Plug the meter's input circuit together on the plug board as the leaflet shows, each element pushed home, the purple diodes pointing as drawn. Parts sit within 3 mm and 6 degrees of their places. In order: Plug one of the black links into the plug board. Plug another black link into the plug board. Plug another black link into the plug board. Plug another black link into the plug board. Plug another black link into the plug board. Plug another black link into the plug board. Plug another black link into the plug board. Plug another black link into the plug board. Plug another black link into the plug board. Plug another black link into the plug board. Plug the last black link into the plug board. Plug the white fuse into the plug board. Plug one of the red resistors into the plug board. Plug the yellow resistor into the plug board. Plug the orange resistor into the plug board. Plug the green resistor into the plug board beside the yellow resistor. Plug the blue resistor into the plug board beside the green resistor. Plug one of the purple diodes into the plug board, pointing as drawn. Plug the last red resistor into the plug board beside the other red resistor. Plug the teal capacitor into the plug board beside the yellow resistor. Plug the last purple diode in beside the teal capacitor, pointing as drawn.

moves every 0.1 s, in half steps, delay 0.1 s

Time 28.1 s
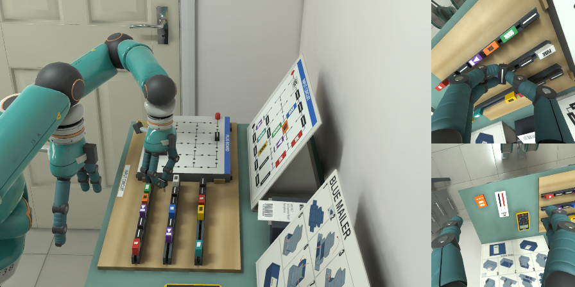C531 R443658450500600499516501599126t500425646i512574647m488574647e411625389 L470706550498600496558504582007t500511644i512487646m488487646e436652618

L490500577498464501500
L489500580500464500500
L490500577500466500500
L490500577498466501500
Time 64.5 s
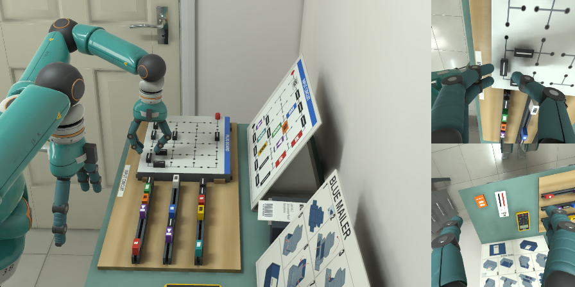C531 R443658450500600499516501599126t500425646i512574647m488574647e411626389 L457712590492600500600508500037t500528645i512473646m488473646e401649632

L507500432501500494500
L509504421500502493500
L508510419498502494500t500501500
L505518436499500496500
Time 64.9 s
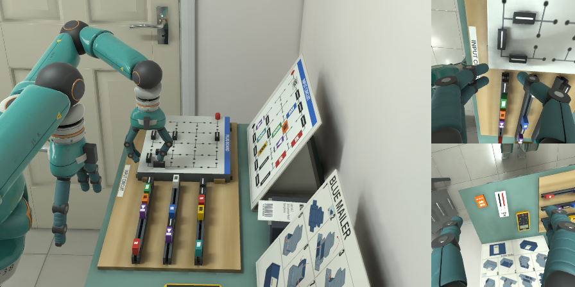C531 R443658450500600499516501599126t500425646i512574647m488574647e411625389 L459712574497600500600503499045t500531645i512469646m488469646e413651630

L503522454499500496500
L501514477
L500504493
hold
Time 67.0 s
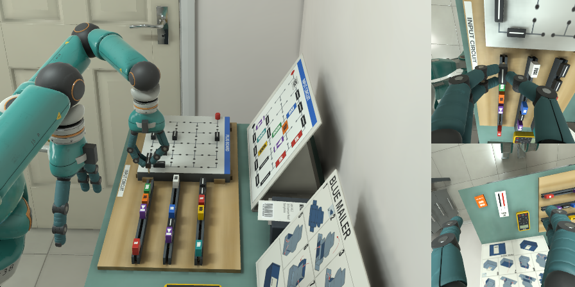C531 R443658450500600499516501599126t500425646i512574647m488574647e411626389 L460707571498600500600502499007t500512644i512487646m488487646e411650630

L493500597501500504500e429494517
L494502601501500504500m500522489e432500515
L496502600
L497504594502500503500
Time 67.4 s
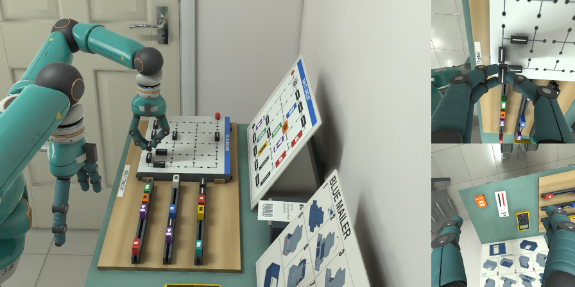C531 R443658450500600499516501599126t500425646i512574647m488574647e411625389 L458707590495600499600505499007t500512644i512487646m488487646e400649632

L496506573t500475486i500521490
L496508551501500502500
L499504527501500502500
hold
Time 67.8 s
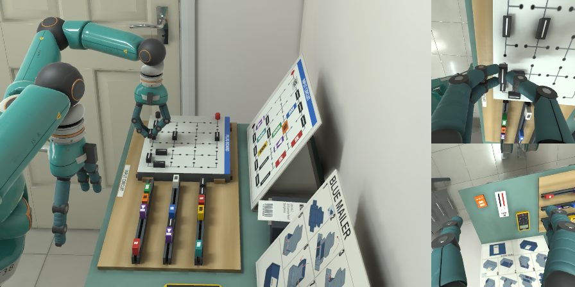C531 R443658450500600499516501599126t500425646i512574647m488574647e411626389 L457708606493600500600507499008t500512644i512487646m488487646e391648633

L500500500
hold
L500504500
L502518499499502498500
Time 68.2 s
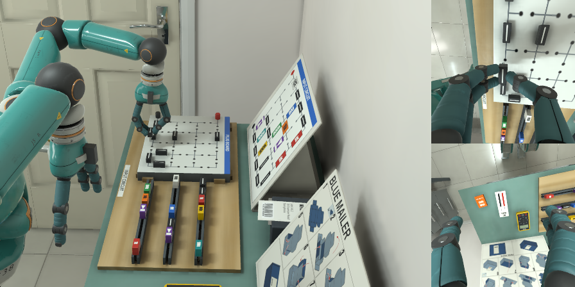C531 R443658450500600499516501599126t500425646i512574647m488574647e411625389 L457708607493600500600507499008t500512644i512487646m488487646e391648633

L501530497496504498500
L501530497
L500526500
L500526500
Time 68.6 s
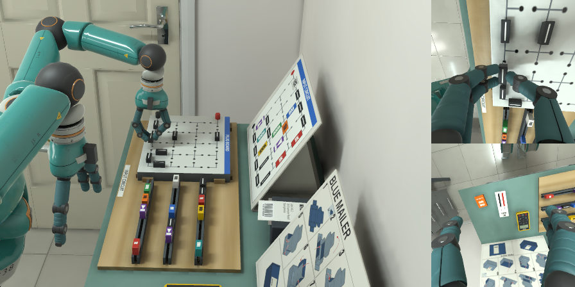C531 R443658450500600499516501599126t500425646i512574647m488574647e411625389 L458713607494600499600506497008t500512644i512487646m488487646e391648633

L500528500
L500530500e507510503
L500532500e507508503
L500532500
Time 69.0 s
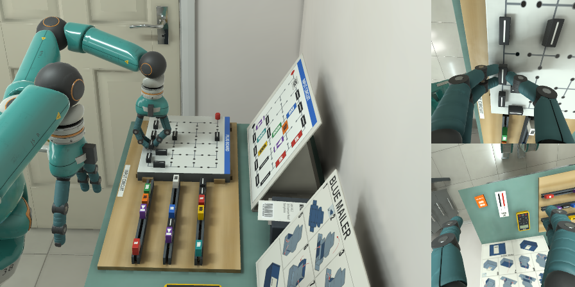C531 R443658450500600499516501599126t500425646i512574647m488574647e411625389 L458718607494600499600506497007t500512644i512487646m488487646e392649633

L498528501t500473484i500522490
L498512501t500473484i500523489m500524489
L498500501t500471482i500525488m500525488
L498498501
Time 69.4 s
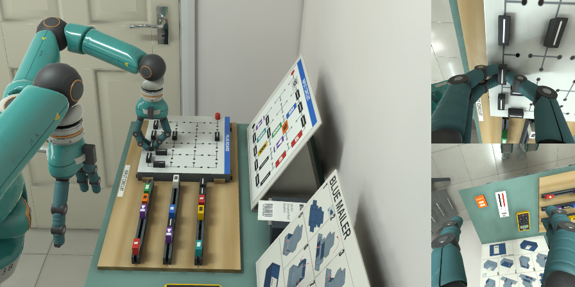C531 R443658450500600499516501599126t500425646i512574647m488574647e411625389 L458719607494600499600506497007t500511643i512487645m488487646e392649633

Lm500526487
hold
hold
L500500500t500477487i500519491m500520491
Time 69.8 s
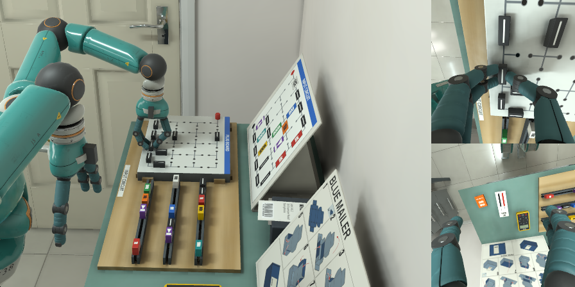C531 R443658450500600499516501599126t500425646i512574647m488574647e411625389 L458719607494600499600506497008t500511644i512487645m488487646e392649633

L500502500t500492497i500507498m500507498
L500500500t500501500i500499500m500499500
L500494500t500502500i500498500m500498500
L500474500t500503500i500497500m500497500
L501456497t500503500i500496500m500496500
L501462484t500513500i500488500m500488500
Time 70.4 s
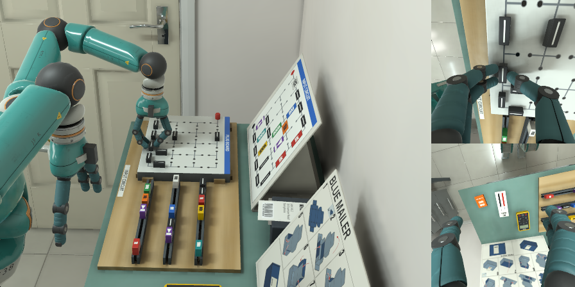C531 R443658450500600499516501599126t500425646i512574647m488574647e411625389 L458717607494600499600506497013t500514644i512484646m488485646e392648633

L506480467t500515501i500487500m500486500
L514494442500500500500t500513501i500489500
L519500422501498497500i500494501
L520500409
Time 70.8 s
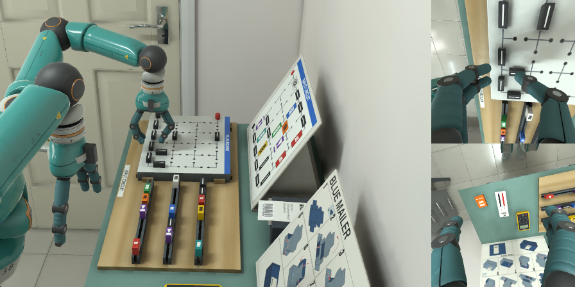C531 R443658450500600499516501599126t500425646i512574647m488574647e411625389 L459711600494600499600506497039t500529645i512472646m488472646e395648633

L521500403
L523500399499500498500t500501500
L525500398
L524500401499500498500
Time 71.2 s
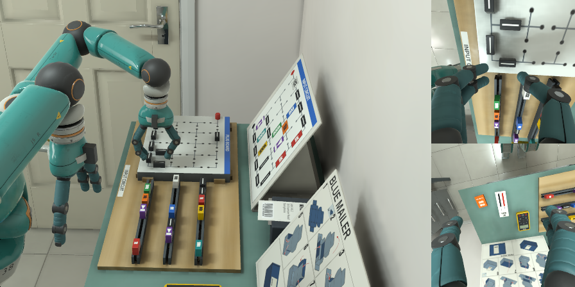C531 R443658450500600499516501599126t500425646i512574647m488574647e411625389 L465711576496600499600504498045t500532645i512469647m488470646e417651628

L523500399501500497500e588506459
L522500400e585502451
L522500400499498498500e583504444
L523502399499498498500e583508434
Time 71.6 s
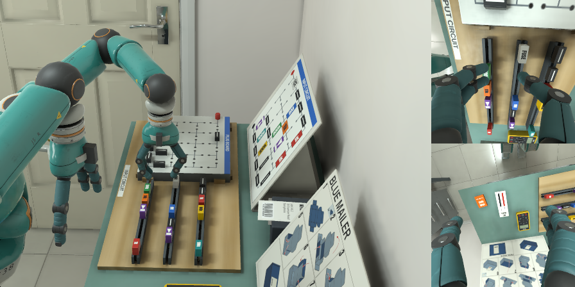C531 R443658450500600499516501599126t500425646i512574647m488574647e411625389 L470711554497600500600503498045t500532645i512469647m488470646e437652617

L524500401501500497500e577504428
L521504403
L519510412498500497500
L516516428
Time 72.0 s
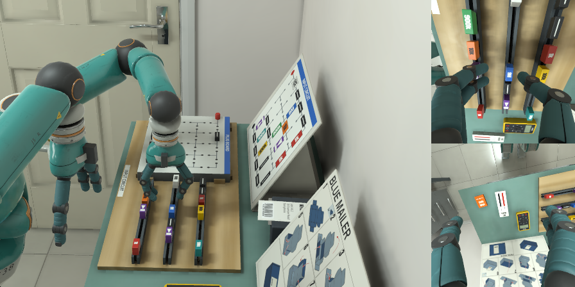C531 R443658450500600499516501599126t500425646i512574647m488574647e411625389 L474712535498600501600502499045t500532645i512469647m488470646e449653604

L511520452499500498500
L505514475
hold
L500500500
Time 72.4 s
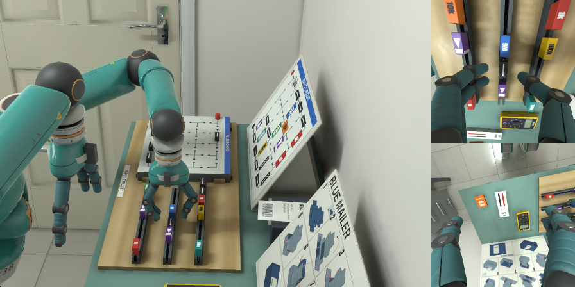C531 R443658450500600499516501599126t500425646i512574647m488574647e411625389 L477715523500600500600500499045t500532645i512469647m488470646e456656595

hold
L500504500t500496500i500505499m500503500
L501516502t500489500i500512499m500511500
L501528502t500488500i500512500m500511500
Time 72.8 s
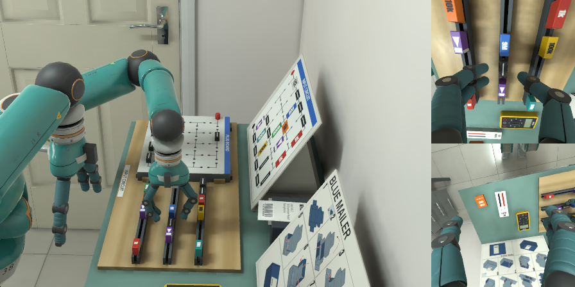C531 R443658450500600499516501599126t500425646i512574647m488574647e411625389 L477716523500600500600500499044t500531645i512470647m488470646e456656595

L500526500t500488500i500511500m500511500
L500518500t500488500i500511500m500511500
L500510500t500497499i500503499m500503499
Lt500486494i500511496m500511496
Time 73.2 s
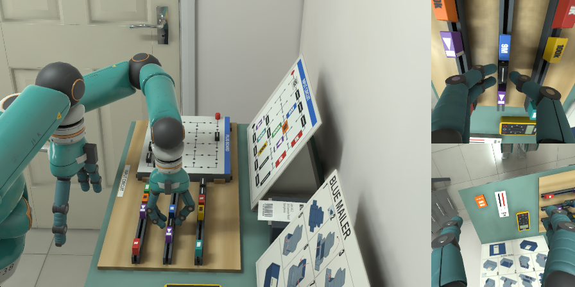C531 R443658450500600499516501599126t500425646i512574647m488574647e411625389 L477721523500600500600500499013t500515645i512485647m488485646e457658595

Lt500495498i500503499m500503499
L500498500t500484494i500512496m500512496
L500488500t500474486i500522491m500521491
L500472500t500469481i500526487m500526487
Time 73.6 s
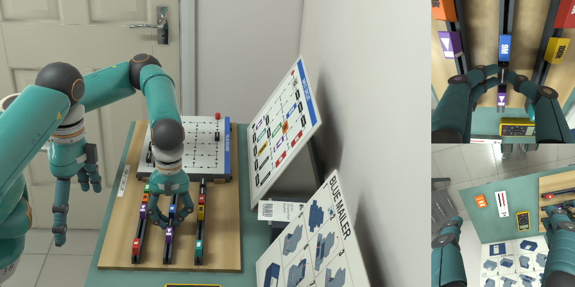C531 R443658450500600499516501599126t500425646i512574647m488574647e411625389 L477721523500600500600500499009t500512644i512487646m488486646e457658595

L500452500
L501440504t500471482m500524488e491470501
L504448517t500472483i500524488m500524489e487472509
L510464532501500502500t500473484
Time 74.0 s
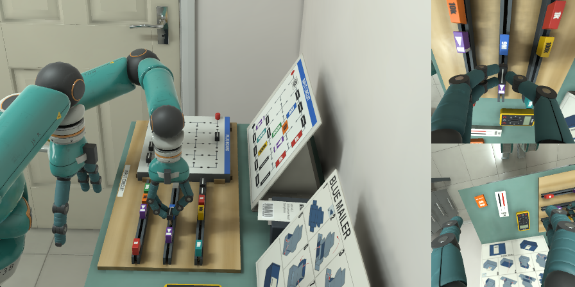C531 R443658450500600499516501599126t500425646i512574647m488574647e411625389 L477712523500600500600500499007t500511644i512487646m488487645e456654595

L520480557
L526494577499500503500
L528502590
L532500597501500502500t500474485i500523489m500522489
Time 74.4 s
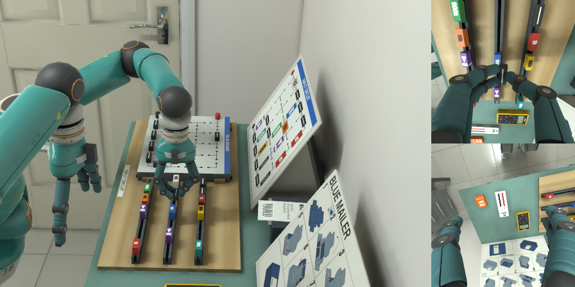C531 R443658450500600499516501599126t500425646i512574647m488574647e411626389 L482707538498600500600502499007t500511644i512487646m488487646e448653606

L533500598501500502500
L532500599501500502500e461498539
L532500599501500502500e462494533
L533500601501500502500
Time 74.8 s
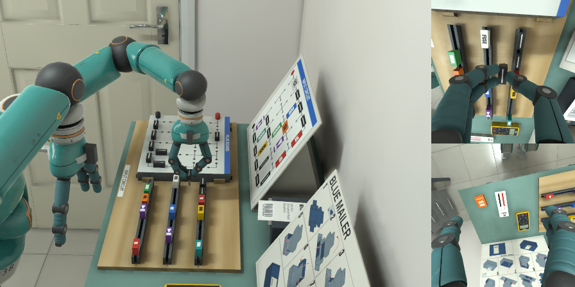C531 R443658450500600499516501599126t500425646i512574647m488574647e411625389 L489707559497600500600503499007t500512644i512487646m488487646e439653615

L533500601
L533500601501500502500
L532500597
L533500598
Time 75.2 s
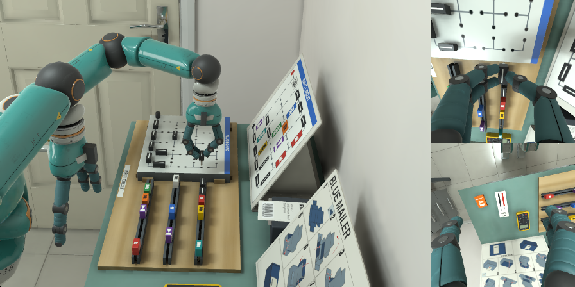C531 R443658450500600499516501599126t500425646i512574647m488574647e411626389 L495707579495600500600505499007t500512644i512487646m488487646e435654619

L531502595501500502500
L529504589
L523506569
L516508548t500475486
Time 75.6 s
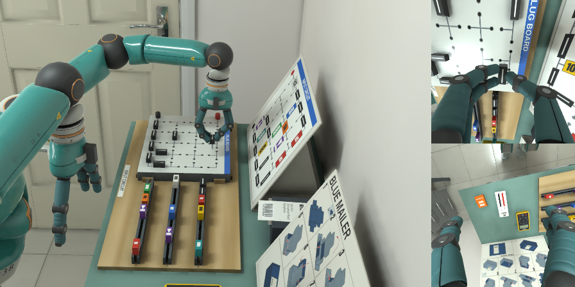C531 R443658450500600499516501599126t500425646i512574647m488574647e411626389 L502707600494600499600506499007t500512644i512487646m488487646e434655620

L507506524
L503502508
hold
hold
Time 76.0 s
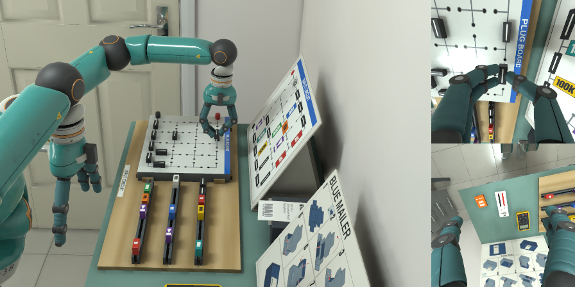C531 R443658450500600499516501599126t500425646i512574647m488574647e411626389 L504708607494600500600506499007t500512644i512487646m488487646e434656620

hold
hold
L502516499501498502500
L502530499
L502532499501498502500
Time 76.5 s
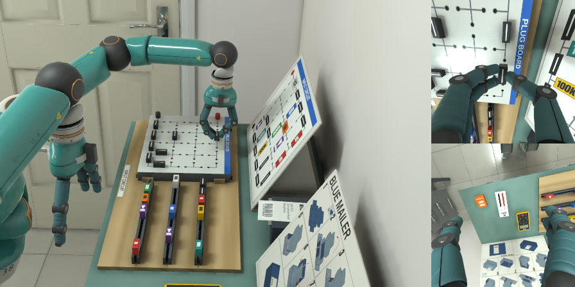C531 R443658450500600499516501599126t500425646i512574647m488574647e411626389 L504711607493600500600507500007t500512644i512487646m488487646e435657620

L500526500
L500524500e502496499
L500528500
L500530500
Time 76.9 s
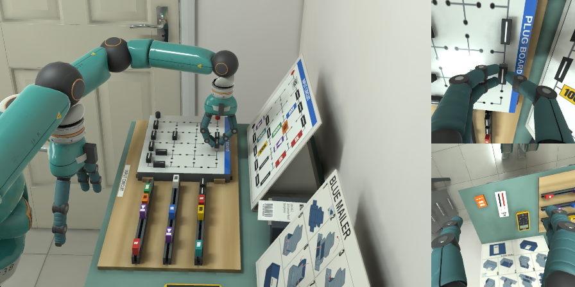C531 R443658450500600499516501599126t500425646i512574647m488574647e411625389 L504716607493600501600507500007t500512644i512487646m488487646e435657620

L498536501
L500532500
L498532501t500473484m500522490
L500512500
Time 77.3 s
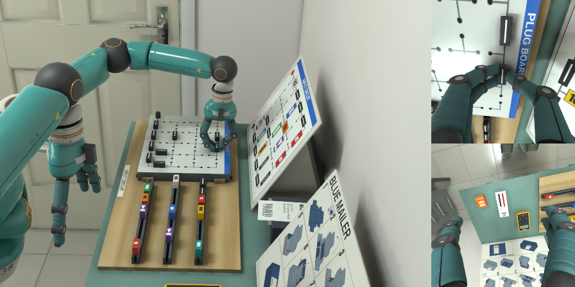C531 R443658450500600499516501599126t500425646i512574647m488574647e411625389 L504719607494600501600506501007t500511644i512487646m488487645e435658620

L500500500499500503500t500472483m500523489
L500498500i500524488
hold
hold
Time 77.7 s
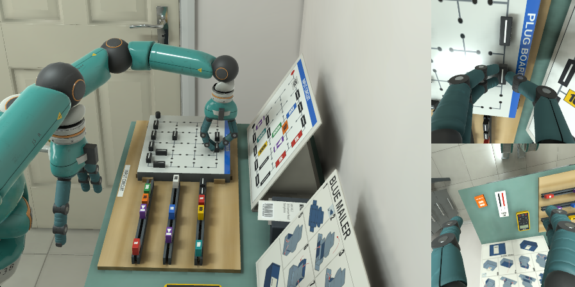C531 R443658450500600499516501599126t500425646i512574647m488574647e411625389 L504719607492600500600508500007t500511644i512487646m488487646e435658620

hold
L500500500t500478488i500518492m500518492
L500502500t500492497i500507498m500506498
L500500500t500501500i500499500m500499500
L500494500t500502500i500498500m500498500
L500474500t500503500i500497500m500497500
L499454498t500503500i500496500m500496500
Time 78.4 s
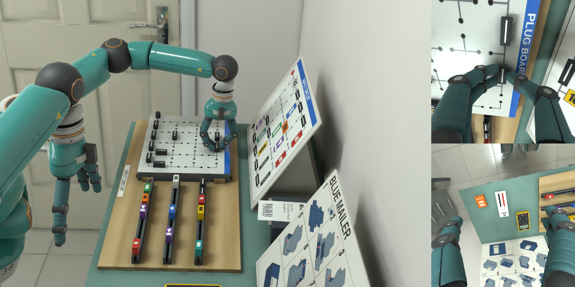C531 R443658450500600499516501599126t500425646i512574647m488574647e411625389 L504718607492600500600508500012t500514644i512485646m488484646e435657620

L494462485t500513500i500488500m500488500
L492480467501500497500t500516501i500486500m500487500
L487492441499502496500
L482496420499502496500t500507501m500494501
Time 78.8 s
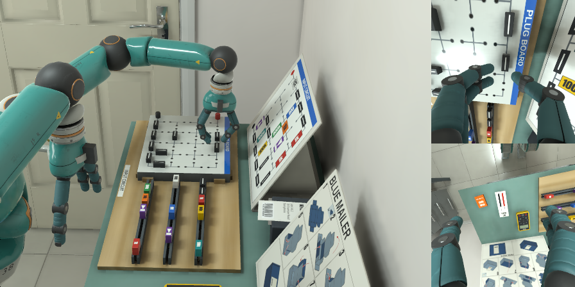C531 R443658450500600499516501599126t500425646i512574647m488574647e411625389 L503711603493600501600507500032t500525645i512475646m488475646e434656620

L479500405499500496500
L477502399499500496500
L477504399t500501500
L478510408498500497500
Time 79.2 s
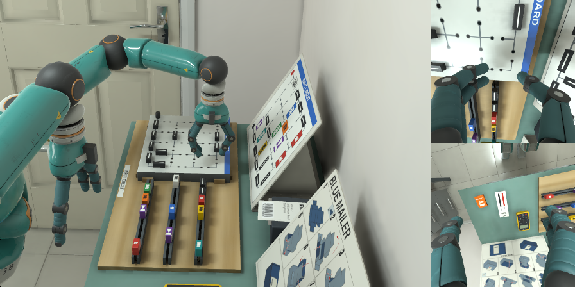C531 R443658450500600499516501599126t500425646i512574647m488574647e411625389 L499711583498600501600502500045t500531646i512470646m488469647e435655619

L484520426498502497500e517500486
L487524449e514500488
L492516471
hold
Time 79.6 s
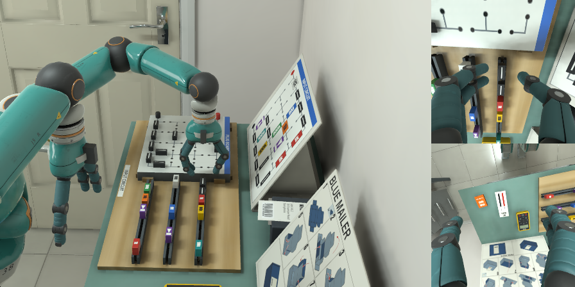C531 R443658450500600499516501599126t500425646i512574647m488574647e411626389 L495715566500600500600500499046t500532646i512469646m488469647e439656616

L501500502499500498500
hold
hold
L500516500t500496500i500504500m500505500
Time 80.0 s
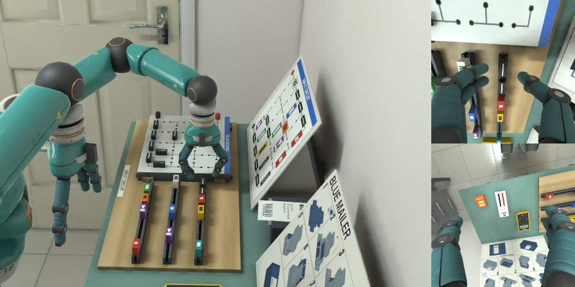C531 R443658450500600499516501599126t500425646i512574647m488574647e411625389 L495715566500600500600500499046t500532646i512469646m488469647e439656616

L500530500t500488500i500512500m500513500
L500528500t500488500m500513500
L500518500t500488500i500512500m500513500
L499510498t500489500i500511500m500506500
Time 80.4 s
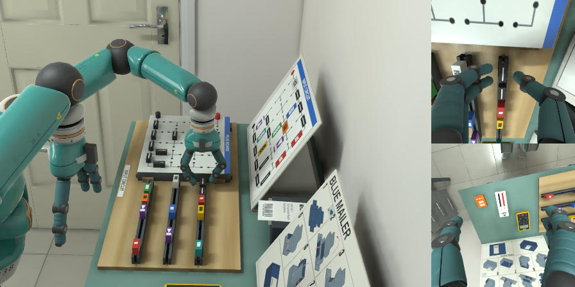C531 R443658450500600499516501599126t500425646i512574647m488574647e411625389 L495720566500600500600500499027t500523646i512478647m488479647e439657616

Lt500495500i500505500m500506500
Lt500495500i500505500m500505500
L500498500t500495498i500503499m500505498
L500486500t500486494i500510496m500510496
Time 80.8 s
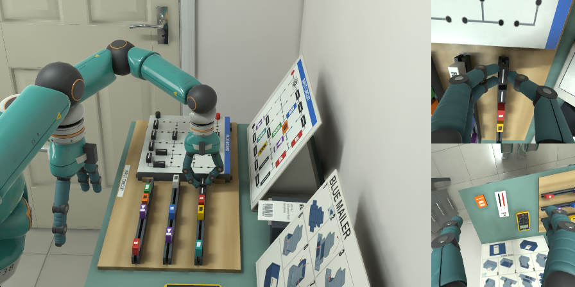C531 R443658450500600499516501599126t500425646i512574647m488574647e411625389 L495721566500600500600500499012t500515646i512486647m488486647e439658616

L500472500t500480489i500515493m500515493
L500454500501500502500t500482491i500513494m500513494
L502440503501500504500i500514494m500515494
L506444513t500481491i500516493m500516493
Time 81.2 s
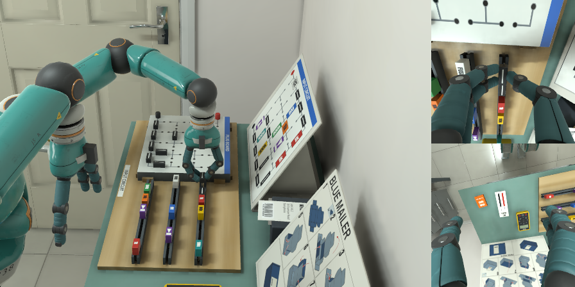C531 R443658450500600499516501599126t500425646i512574647m488574647e411625389 L495713566499600500600501499008t500512645i512487646m488487647e439655615

L510460529501500504500t500480490i500517493m500517493
L518480551501500504500
L526494570501500504500
L528502580501500504500
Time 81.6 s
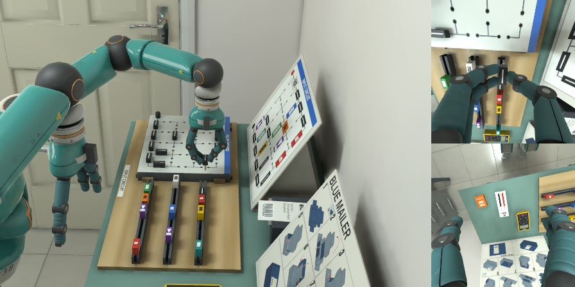C531 R443658450500600499516501599126t500425646i512574647m488574647e411625389 L498706574496600500600504499008t500512645i512487646m488487647e438654616

L527504578
L522506565501500502500e497498502
L516510545502500503500
L507506522501500502500
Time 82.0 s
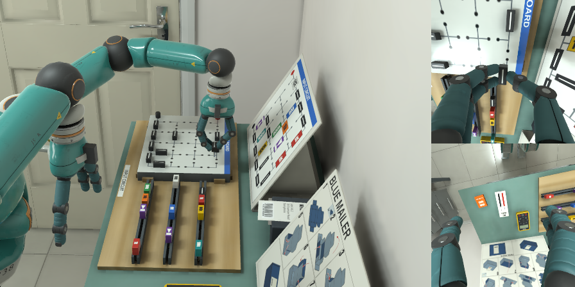C531 R443658450500600499516501599126t500425646i512574647m488574647e411625389 L503707590494600500600506499008t500512645i512487646m488487647e438655617

L502502506
hold
hold
hold
hold
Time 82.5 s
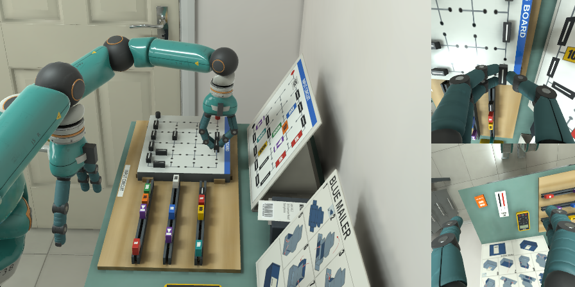C531 R443658450500600499516501599126t500425646i512574647m488574647e411625389 L504708591493600500600507499008t500512645i512487646m488487647e438655617

L500518500
L502536499
L501536502
L500528500
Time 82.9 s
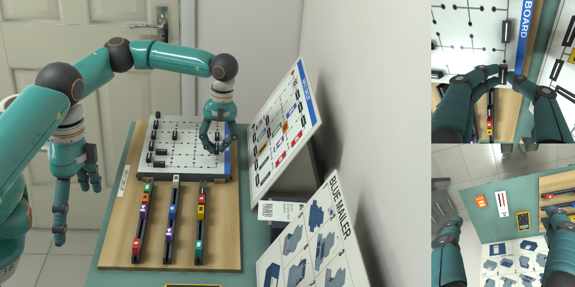C531 R443658450500600499516501599126t500425646i512574647m488574647e411625389 L504713591493600500600507499008t500512645i512487646m488487647e438657617

L500526500
L500528500t500481491
L500530500
L500534500
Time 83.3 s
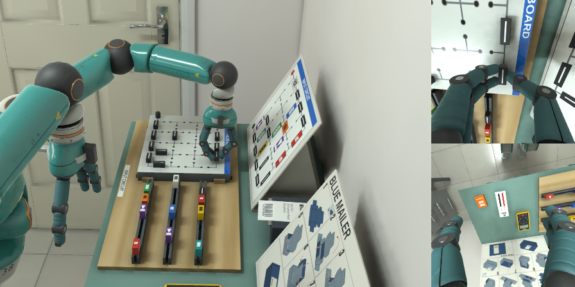C531 R443658450500600499516501599126t500425646i512574647m488574647e411625389 L504718591493600500600507499008t500512645i512487646m488487647e438658618

L500532500
L498530501t500480490i500516493
L498512501t500480490i500517493m500518492
L498500501t500479489i500518492m500519491
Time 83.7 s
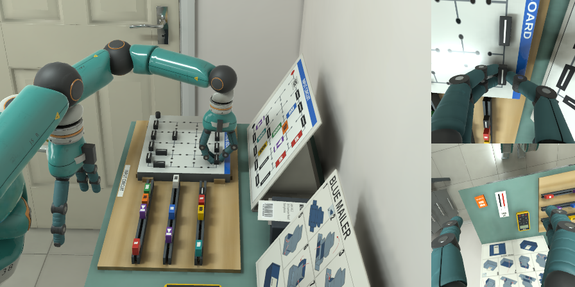C531 R443658450500600499516501599126t500425646i512574647m488574647e411626389 L504720591494600500600506499008t500512644i512487646m488487647e438659618

L500498500t500478489
hold
hold
hold
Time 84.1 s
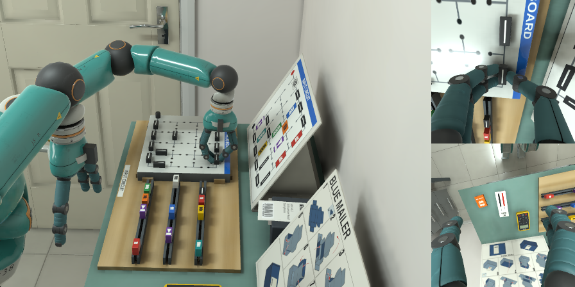C531 R443658450500600499516501599126t500425646i512574647m488574647e411626389 L504719591493600500600507499008t500512645i512487646m488487647e438659618

L500500500t500483492i500514495m500514494
L500502500t500494498i500505499m500505499
L500500500t500501500i500499500m500499500
L500494500t500502500i500498500m500498500
L500474500t500503499i500497499m500497499
L499454498t500503499i500496499m500496499
L495460486t500512500i500488500m500488500
